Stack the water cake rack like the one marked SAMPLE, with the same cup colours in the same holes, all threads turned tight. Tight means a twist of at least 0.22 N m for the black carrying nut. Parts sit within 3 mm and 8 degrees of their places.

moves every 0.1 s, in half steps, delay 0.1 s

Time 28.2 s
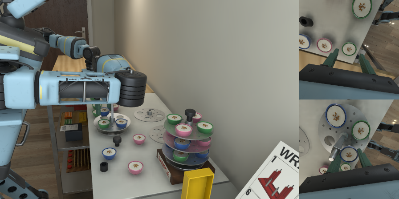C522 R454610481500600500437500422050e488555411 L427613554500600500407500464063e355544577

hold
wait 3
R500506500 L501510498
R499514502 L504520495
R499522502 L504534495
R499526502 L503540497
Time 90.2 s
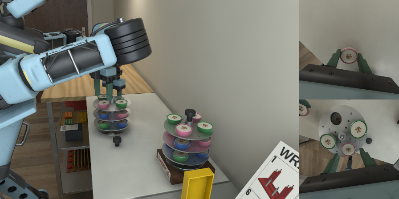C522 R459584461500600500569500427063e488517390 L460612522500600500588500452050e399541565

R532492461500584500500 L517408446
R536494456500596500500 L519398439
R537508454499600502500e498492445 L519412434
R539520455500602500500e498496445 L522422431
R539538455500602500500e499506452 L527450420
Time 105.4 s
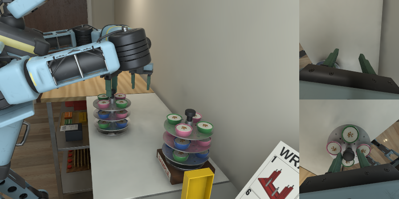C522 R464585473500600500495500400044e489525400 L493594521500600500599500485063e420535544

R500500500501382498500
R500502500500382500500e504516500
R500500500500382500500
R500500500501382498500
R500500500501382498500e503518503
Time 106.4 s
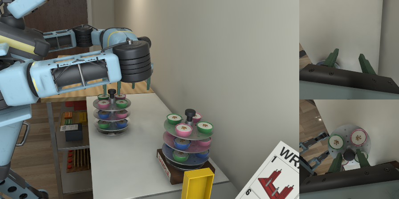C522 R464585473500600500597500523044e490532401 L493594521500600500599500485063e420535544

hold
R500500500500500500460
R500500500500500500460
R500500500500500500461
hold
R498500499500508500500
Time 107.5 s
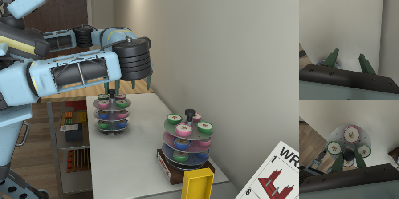C522 R464585474500600500590500456032e490529401 L494594521500600500599500485063e420535544

R499500502499618502500
R499500502502618501500e497484497
R500500500502618501500
R502500501501620503500e494478498
R502500501501620503500
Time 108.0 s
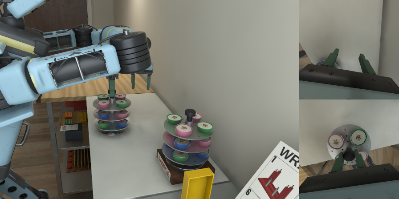C522 R464585474500600500501500400032e489525401 L493594521500600500599500485063e420535544

R502500501502618501500e494478500
R502498501500618500500
R502498501500618500500e494478500
R503498499500618500500e490472498
R503498499500618500500
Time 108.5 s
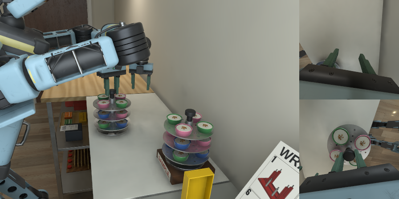C522 R464585474500600500411500454032e487519401 L494594521500600500599500485063e420535544

R503498499499618502500e491474496
R501498498501618503500
R501498498501618503500e487472499
R501498498499618502500
R501498498501620503500
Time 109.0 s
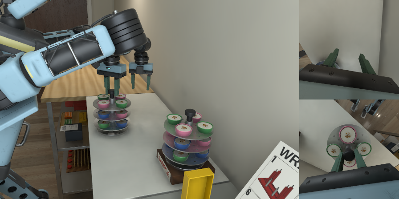C522 R465586474501600500419501559032e483511401 L494594521500600500599500485063e420535544

R501498498501618503500e485470501
R499498497501618503500
R498498499501618503500e480466503
R498498499501618503500
R498498499502618501500e474464505
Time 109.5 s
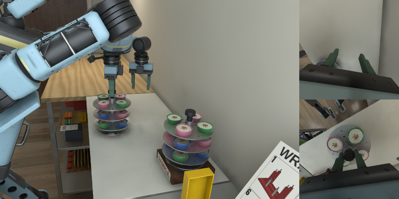C522 R465586473500600499517501599032e479503403 L494595521500600500599500485063e420536544

R498498499502610501500
R498498499502570501500
hold
hold
hold
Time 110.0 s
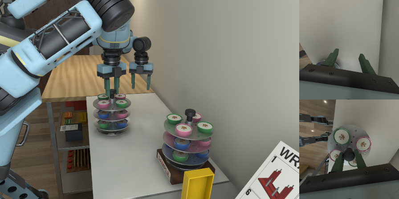C522 R465586473500600500573500569032e475499403 L494594521500600500599500485063e420535544

R499498502500500500512
hold
L500500500
hold
R501500498501474498500
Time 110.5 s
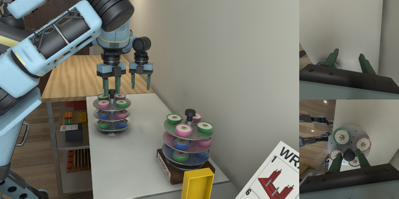C522 R464585473500600500573501569044e475499404 L494594521500600500599500485063e420535544

R501500498501426498500e516518493
R500500500501394498500
R500500500500384500500e524534492
R500502500500382500500
R500502500501382498500e519532495
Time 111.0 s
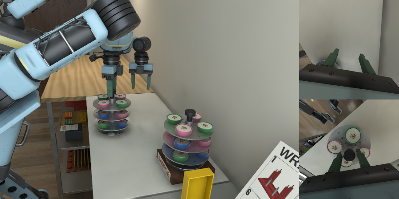C522 R464585473500600500490500600044e481506401 L494594521500600500599500485063e420535544

R500500500499382497500
R500500500499382497500e517530496
R500500500500382500500
R500502500500382500500e512524496
R500502500499382497500
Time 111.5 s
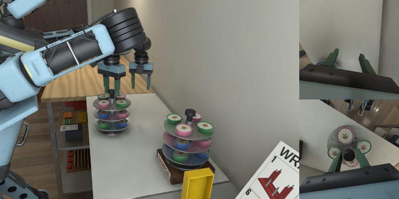C522 R464585473499600500407499536044e485515400 L494594521500600500599500485063e420535544

R500500500499382497500
R500500500498382499500e511528498
R500500500501382498500e508518497
R500500500501382498500
R500500500501382498500e506520500
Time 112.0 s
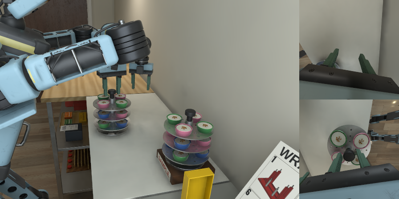C522 R464585474500600500426500432044e488521400 L494594521500600501599500485063e420535544

R500502500500382500500
R500500500500382500500e506522500
R500500500501382498500
R500500500501382498500e504516501
R500502500499382497500
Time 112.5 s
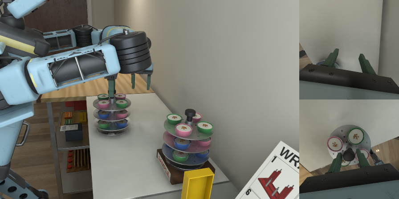C522 R464585474500600500528500404044e489527400 L494594521500600500599500485063e420535544

R500500500499382497500e503516503
R499500502500382500500
R500500500500382500500e503512499
R500502500501382498500
R500500500501382498500
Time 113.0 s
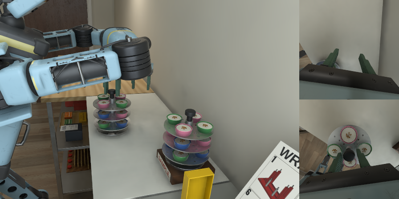C522 R464585474500600500598500482044e490531401 L494594521500600501599500485063e420535544

R500502500500408500500e502510501
R500500500500456500500
hold
hold
R500500500500500500500
hold
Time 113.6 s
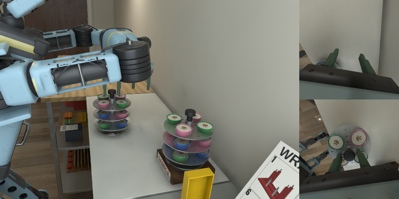C522 R464585474500600500597500523044e490532401 L494594521500600500599500485063e420535544

hold
R499500502500500500460
R499500502500500500460
R500500500500500500460
R500500500500500500467
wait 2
R500500500500526500500
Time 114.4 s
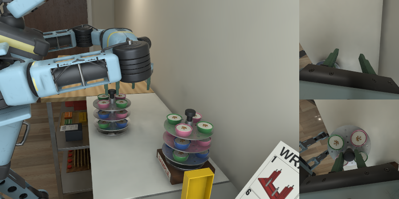C522 R464585474500600500597500523032e490532401 L494594521500600500599500485063e420535544

R500500500499574502500
R500500500501608503500e499488497
R500500500501616503500
R500500500499618502500e498482495
R500500500501618503500
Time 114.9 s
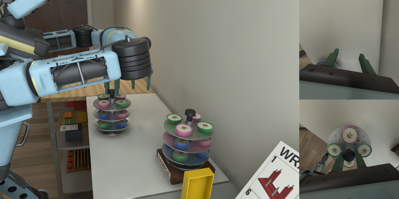C522 R464585474501600500585499447032e490529401 L493594521500600500599500485063e420535544

R500500500501618503500
R500500500501618503500e497484497
R500500500501618503500
R500500500502618501500e496478494
R500500500502620501500
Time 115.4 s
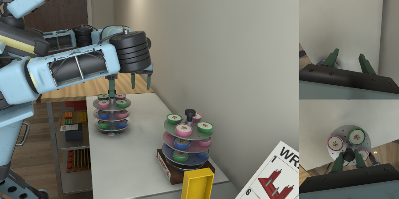C522 R464586474500600499490499400032e489524401 L494594521500600500599500485063e420535544

R500500500502620501500e495478496
R500500500502618501500
R500500500502618501500e492476499
R500498500502618501500
R500498500500618500500e490476503
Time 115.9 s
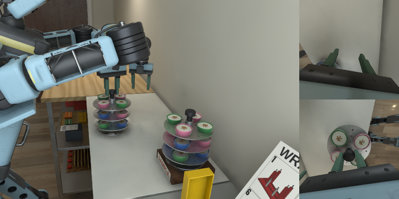C522 R464586474500600500406500465032e487519400 L494594521500600500599500485063e420535544

R500498500499618502500
R500498500501618503500e489474502
R500498500501618503500
R500498500501618503500e486472503
R502498501501618503500
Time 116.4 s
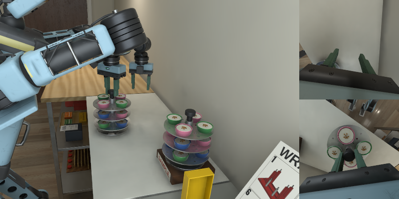C522 R464586474501600500427501568032e484511401 L494594521500600500599500485063e420535544

R502498501501618503500e483470504
R502498501503618503500
R502498501504618501500e480466503
R502498501502618501500
R501498503502618501500e474462507
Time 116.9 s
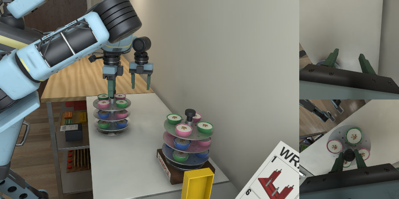C522 R464586473500600499528501596032e479503403 L494594521500600500599500485063e420535544

R502498501502592501500
R502498501501546498500
R502498501501512498500
hold
hold
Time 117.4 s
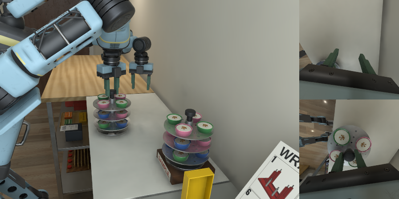C522 R464586473500600500573500568032e476499404 L494594521500600500599500485063e420535544

R502498501501500498512
hold
hold
R498500499500498500500
R498500499500472500500
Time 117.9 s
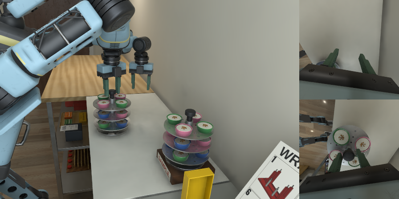C522 R465586474500600500573500569044e476499404 L494594521500600500599500485063e420535544

R500500500500428500500
R500502500500396500500e523532492
R500502500500386500500
R500500500501384498500e519530495
R500498500501384498500
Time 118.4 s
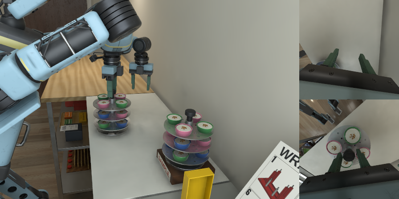C522 R465586474500600500492500600044e481507401 L494594521500600500599500485063e420535544

R498500499499384497500
R500502500499384497500e515530499
R500502500500384500500
R500500500500384500500e513526494
R501502498501384498500
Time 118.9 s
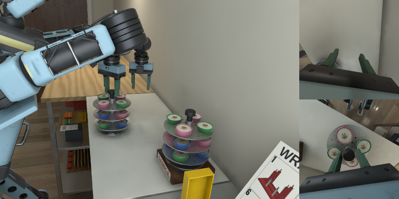C522 R464586474500600500408500539044e485515400 L494594521500600500599500485063e420535544

R500500500501384498500e509522499
R500500500499384497500
R500500500499384497500e507522505
R500502500500384500500
R500500500501384498500e506520502
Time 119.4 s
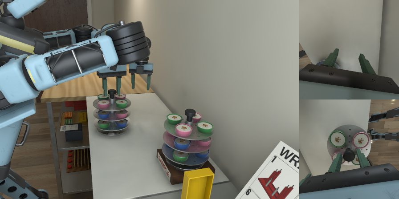C522 R464586474500600500423500436044e488522400 L494594521500600500599500485063e420535544

R500500500501384498500
R500498500501382498500e503514503
R500500500500384500500
R500500500499384497500
R500502500501384498500e504518500
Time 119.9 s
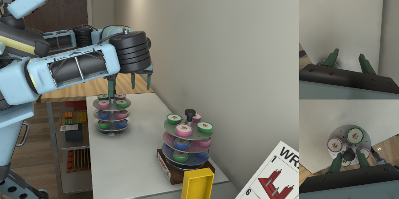C522 R464585474500600500521500402044e489527400 L494594521500600500599500485063e420535544

R498502499501384498500
R498500499500384500500e503510499
R500502500498384499500
R502500501501410498500
R500500500500456500500
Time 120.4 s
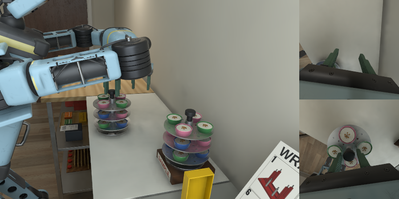C522 R464586474500600500594500466044e490531401 L494594521500600500599500485063e420535544

R500500500500488500500
hold
hold
R500500500500500500460
R500500500500500500460
R500500500500502500461
